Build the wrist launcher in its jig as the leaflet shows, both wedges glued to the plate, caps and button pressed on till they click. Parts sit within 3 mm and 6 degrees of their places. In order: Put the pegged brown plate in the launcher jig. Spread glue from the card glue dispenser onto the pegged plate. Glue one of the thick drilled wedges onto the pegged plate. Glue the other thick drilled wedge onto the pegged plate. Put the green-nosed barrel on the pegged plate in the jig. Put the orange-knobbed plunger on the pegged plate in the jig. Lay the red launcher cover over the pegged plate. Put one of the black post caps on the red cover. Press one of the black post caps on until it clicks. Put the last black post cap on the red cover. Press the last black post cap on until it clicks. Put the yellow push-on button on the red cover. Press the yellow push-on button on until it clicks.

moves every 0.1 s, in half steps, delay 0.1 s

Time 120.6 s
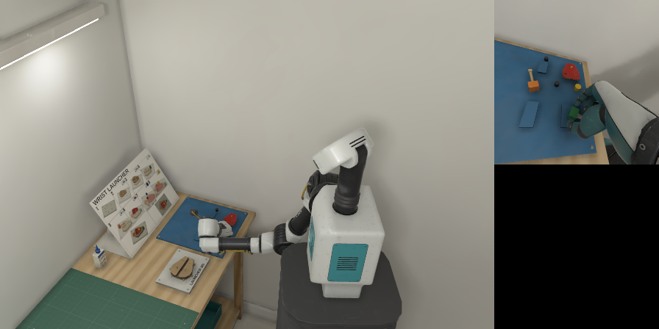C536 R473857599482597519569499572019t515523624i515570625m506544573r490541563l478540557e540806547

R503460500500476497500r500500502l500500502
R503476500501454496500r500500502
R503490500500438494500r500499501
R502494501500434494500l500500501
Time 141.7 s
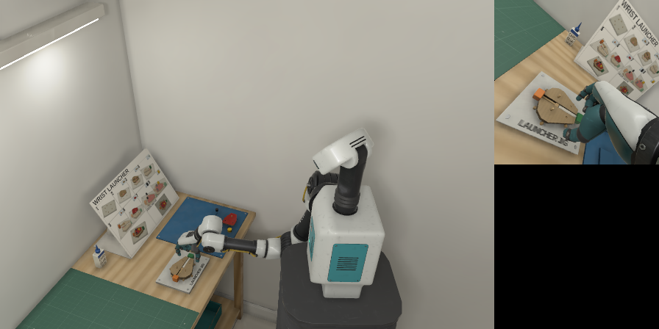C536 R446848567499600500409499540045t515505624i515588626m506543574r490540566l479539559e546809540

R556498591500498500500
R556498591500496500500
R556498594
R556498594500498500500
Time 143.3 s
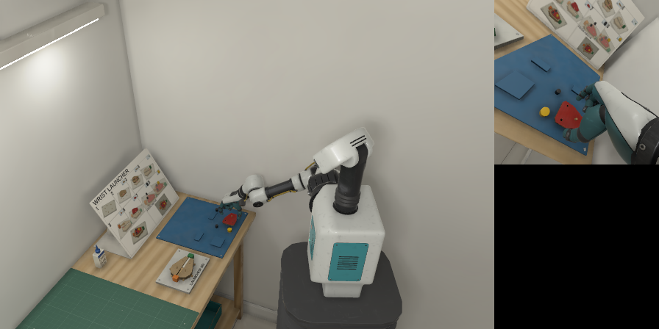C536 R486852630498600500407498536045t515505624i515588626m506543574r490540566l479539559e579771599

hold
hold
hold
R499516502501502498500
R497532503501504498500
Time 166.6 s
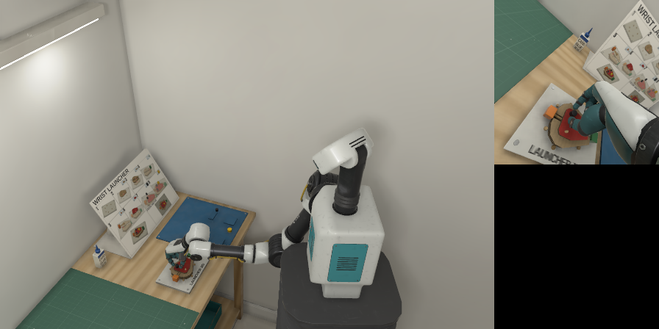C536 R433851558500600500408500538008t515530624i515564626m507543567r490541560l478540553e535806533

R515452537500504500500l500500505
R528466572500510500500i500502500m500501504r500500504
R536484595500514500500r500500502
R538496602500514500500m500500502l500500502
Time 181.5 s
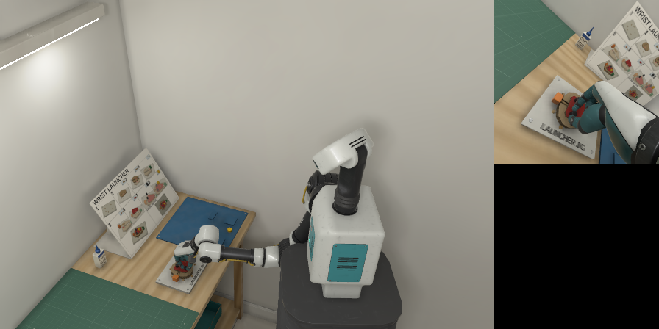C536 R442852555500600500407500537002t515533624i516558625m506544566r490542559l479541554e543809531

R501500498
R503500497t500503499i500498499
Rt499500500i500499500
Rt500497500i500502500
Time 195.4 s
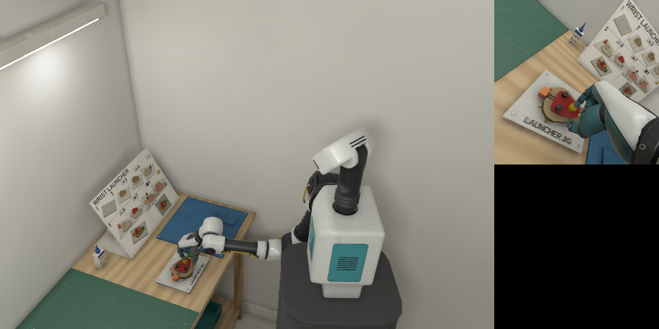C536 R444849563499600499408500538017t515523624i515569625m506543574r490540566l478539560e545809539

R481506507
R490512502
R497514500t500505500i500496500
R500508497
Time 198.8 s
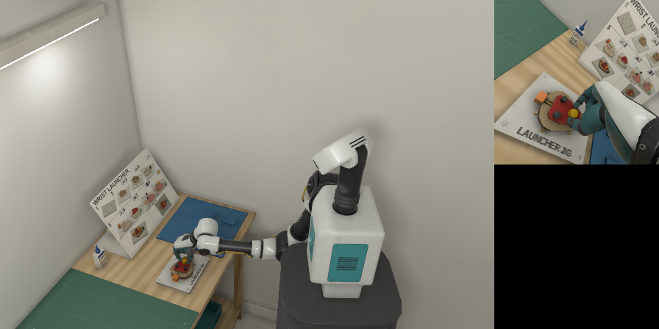C536 R440853564500600499408500538014t515527625i516567625m507544564r490541557l478541552e542808539

Rm500499507
Rm500501506l500500502
Rr500500502l500500502
Rm500501502r500500502
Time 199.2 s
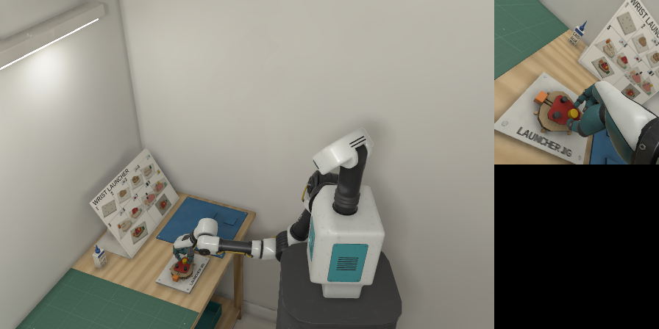C536 R440853564500600499408500538016t515525625i516568625m507543573r490540564l478539557e541808539

Rr500500502
Rl500500502
R501494498t500494500i500505500
R504478498502500504500t500489500i500511500
R506460502503500508500l501500501
R513456509508500518500
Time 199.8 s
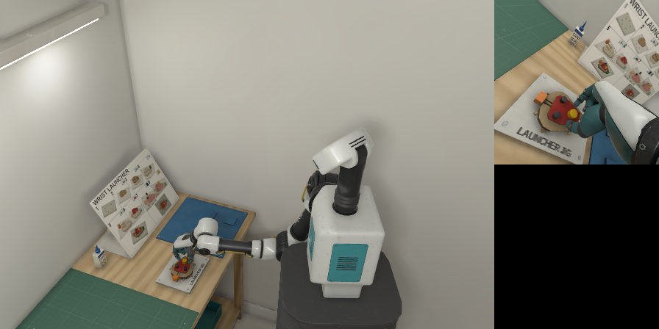C536 R441851564499600500408499538023t515520625i516573625m507544574r490540566l478539559e542808539

R518462516510500528500
R521468516514500533500
R520468517514500536500
R520468517514500536500
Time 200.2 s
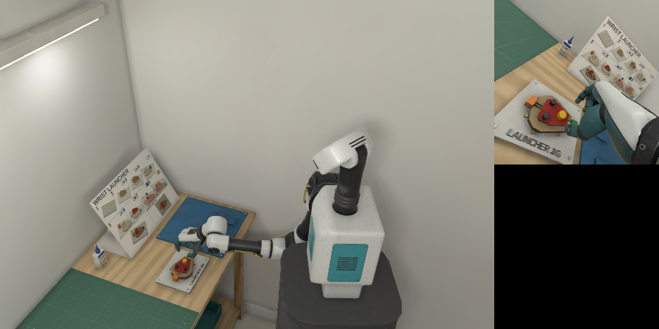C536 R443843568479597508410478537032t515514625i516579625m507544574r490540566l479539560e555810541

R521468518514500536500
R520470517514500536500
R518470516514500536500
R517472514512500532500
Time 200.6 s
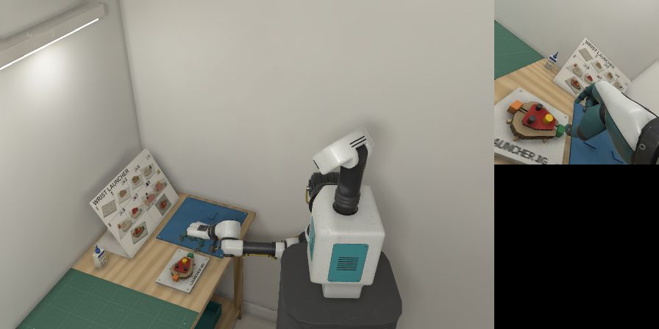C536 R446837572459590517417455535032t515514625i516579625m507544574r490540566l479539560e565811544

R514478512510498528500
R509484508509498521500
R506492502504498514500
R503494500
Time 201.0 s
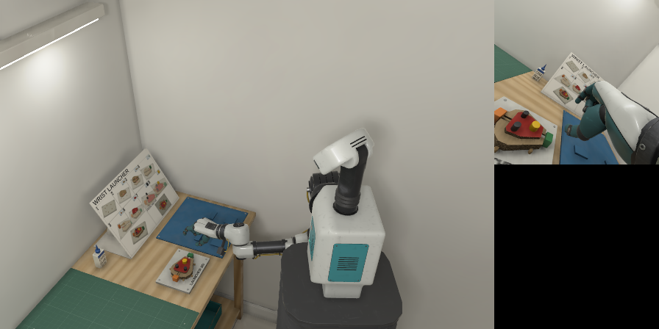C536 R449832575442578524428437529032t515514625i516579625m507544574r490540566l479539560e573808551

R501496498500500503500
R498496499
R498498499
hold
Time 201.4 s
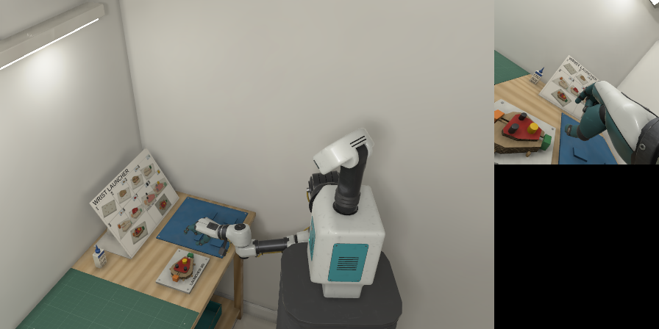C536 R449832575440576524430435529032t515514625i516579625m507544574r490540566l479539560e574808552

hold
hold
hold
hold
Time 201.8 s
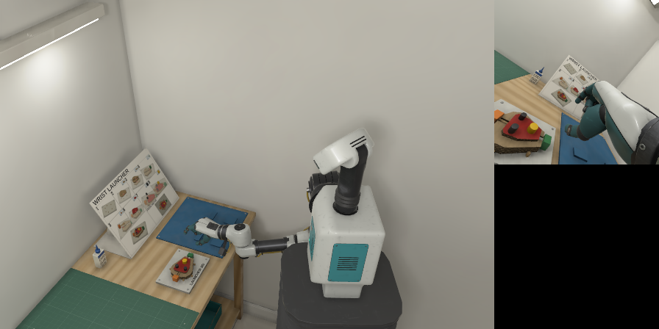C536 R449832575440576524430435529032t515514625i516579625m507544574r490540566l479539560e574808552

hold
hold
hold
hold
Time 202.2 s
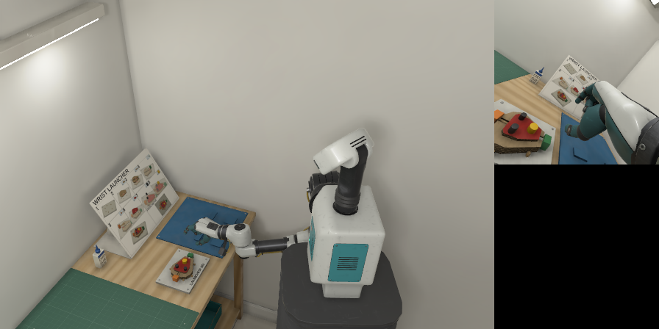C536 R449832575440576524430435529032t515514625i516579625m507544574r490540566l479539560e574808552

done
